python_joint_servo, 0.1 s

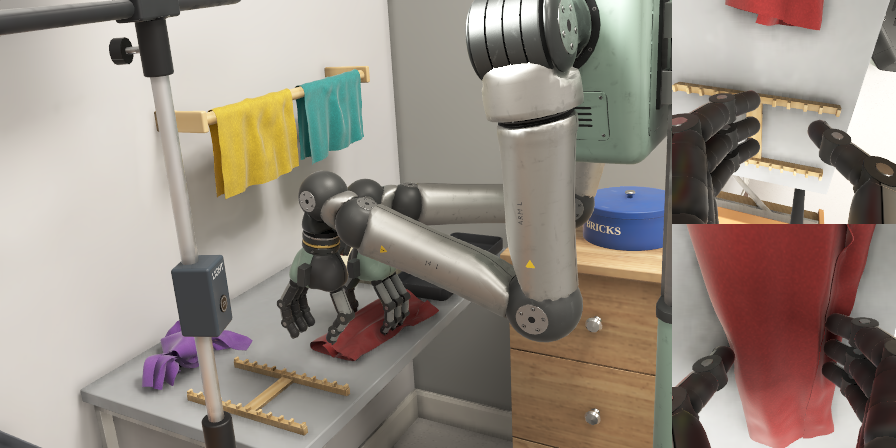R joints 9 -7 -29 90 -6 -100 -138, 459 9 785, 1 1 -100, -99 11 0, 75, tips 0 -51 145, 23 42 146, 0 41 147, -23 40 147. L joints -8 -3 1 123 -11 -105 9, 435 220 862, 17 0 -98, -98 -2 -17, 39, tips 0 29 145, 23 -28 146, 0 -28 146, -23 -28 147. Torso joints 802. Base. Camera -245 1092 1393, 55 -78 -31, -83 -55 -9
right.servo_j([0.154, -0.117, -0.511, 1.566, -0.113, -1.747, -2.400])
right.gripper.move(0.075)
right.move_thumb(0.000, -0.051, 0.145)
right.move_index(0.023, 0.042, 0.146)
right.move_middle(0.000, 0.041, 0.147)
right.move_ring(-0.023, 0.040, 0.147)
left.servo_j([-0.133, -0.051, 0.018, 2.139, -0.186, -1.832, 0.166])
left.gripper.move(0.039)
left.move_thumb(0.000, 0.029, 0.145)
left.move_index(0.023, -0.028, 0.146)
left.move_middle(0.000, -0.028, 0.146)
left.move_ring(-0.023, -0.028, 0.147)
torso.move(0.802)
base.move(0.000, 0.000, 0.000)

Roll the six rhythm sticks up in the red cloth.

right.servo_j([0.154, -0.119, -0.510, 1.566, -0.114, -1.751, -2.400])
right.gripper.move(0.057)
right.move_thumb(0.000, -0.039, 0.145)
right.move_index(0.023, 0.037, 0.146)
right.move_middle(0.000, 0.036, 0.147)
right.move_ring(-0.023, 0.035, 0.147)
left.servo_j([-0.133, -0.051, 0.018, 2.140, -0.186, -1.833, 0.166])
left.move_ring(-0.023, -0.028, 0.146)
